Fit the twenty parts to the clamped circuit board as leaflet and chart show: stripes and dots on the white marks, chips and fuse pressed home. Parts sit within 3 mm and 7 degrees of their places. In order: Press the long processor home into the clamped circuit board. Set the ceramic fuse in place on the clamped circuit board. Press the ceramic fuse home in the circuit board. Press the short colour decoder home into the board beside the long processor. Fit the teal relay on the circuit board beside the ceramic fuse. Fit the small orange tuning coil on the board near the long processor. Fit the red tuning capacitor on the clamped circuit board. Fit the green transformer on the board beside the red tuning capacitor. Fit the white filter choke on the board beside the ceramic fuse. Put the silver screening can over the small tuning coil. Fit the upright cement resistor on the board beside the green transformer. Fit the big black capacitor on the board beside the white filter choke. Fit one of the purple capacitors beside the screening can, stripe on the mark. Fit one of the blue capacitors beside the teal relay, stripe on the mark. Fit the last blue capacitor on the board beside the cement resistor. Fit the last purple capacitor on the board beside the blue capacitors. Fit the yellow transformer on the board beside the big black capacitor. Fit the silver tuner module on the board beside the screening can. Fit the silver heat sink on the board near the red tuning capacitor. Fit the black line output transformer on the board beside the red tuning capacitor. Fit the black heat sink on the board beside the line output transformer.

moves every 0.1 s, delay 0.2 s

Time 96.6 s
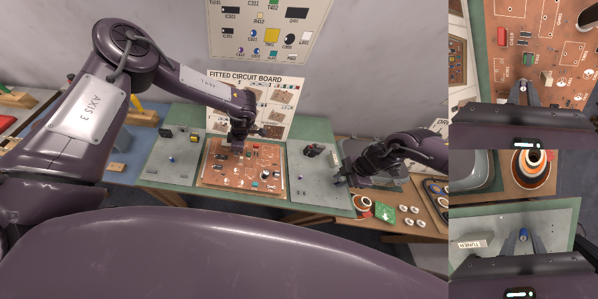C559 R619654304500600500485500401032e628547241 L513649339499600500485500401015e455535320

hold
R499499499500500500479 L499500499500500500510
hold
hold
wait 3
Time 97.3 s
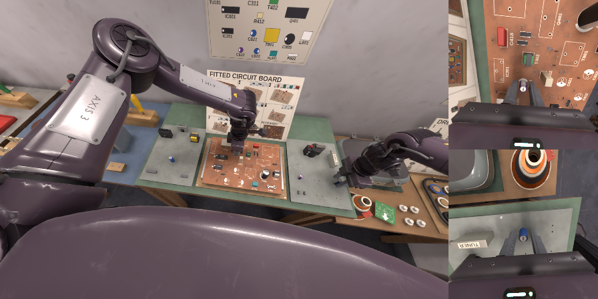C559 R619655304500600500485500401025e628547241 L513649339499600500485500401025e455535320

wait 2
R499497499500500499490 L499497499
R499493499 L499494499
R498489499501499500500 L499490499
R496488499501497500500 L499487500
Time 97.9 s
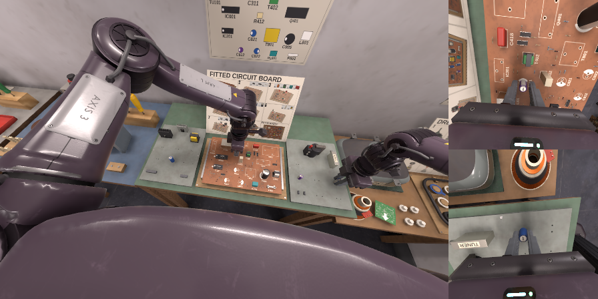C559 R619653304500600500485500401017e628547240 L513648339499600500485500401025e454535320

R488487499500490500500 L497486499500499500500
R477486499499481500500 L494486498500497500500
R467486499499473500500 L484488498500492500507
R461486499500468500500 L470491497500484499500
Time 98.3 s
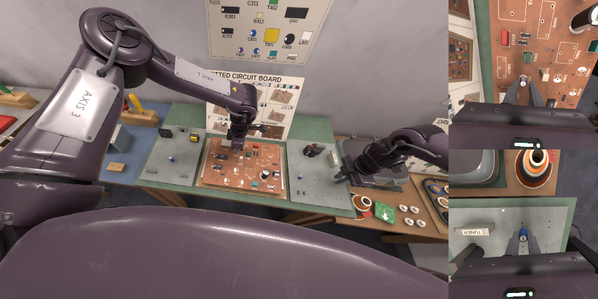C559 R614648304500600500501500400017e628546239 L512642339499600500487500401025e452531319

R458485499500466500500 L458494496500476499500
R458484498500465500500 L450497495500471500500
R458485498500465500500 L448499494500469500500
R459486498500465500500 L448501494500469500500
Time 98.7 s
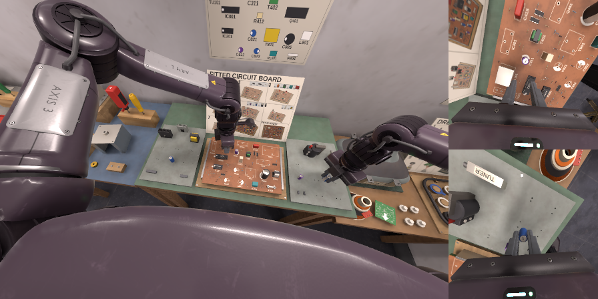C559 R597642304501600500550500414017e628544244 L495640337500600500521500402032e435530319

R459487499500464501500 L448503494500469500500e456503488
R460487499500465501500 L448505494500469500500e457505485
R459487498500465500500 L447505494500469500500e453514481
R458488498500465500500 L446506494500469500500e453518477
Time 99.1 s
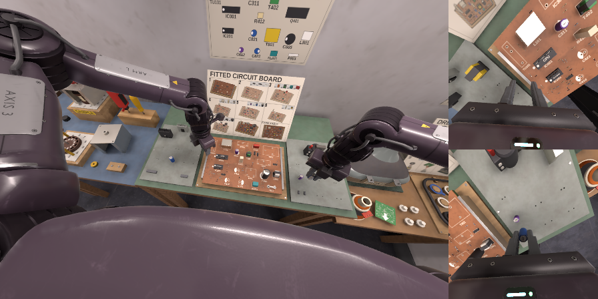C559 R581637304500600500585500447017e626542250 L476641336500600500559500419032e419531316

R458490499500465500500e482487534 L447507494500469500500e455520473
R459491499500465500500 L449506495500470500500e460519471
R460493498500465500500 L455506496500474501500e468514473
R460495498500465500500 L464506496500479501500
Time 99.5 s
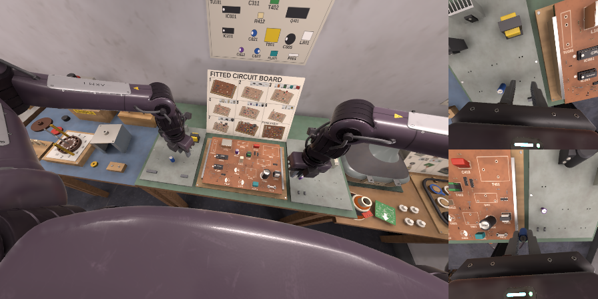C559 R561632304501600500600499505017e619536267 L450644333501600500592500461032e393540301

R460497499499466501500 L476505496500485500500
R460499499499466501500 L488504498500492500500e492507492
R461503499500465500500 L495503499e499508499
R461506498500465500500 L499501499500499501500
